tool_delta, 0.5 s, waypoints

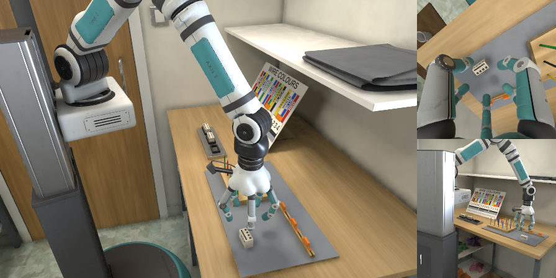R 82 529 569, -1 100 1, 96 1 29, 75, tips 0 -51 147, 43 -14 147, 25 35 147, -25 35 147, -43 -14 147. Base. Camera 630, -2 48 88, 100 4 0

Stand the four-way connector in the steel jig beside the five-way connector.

R486498536500499500501t500500500i501500500m501501500r499500500l500500500 B500500500
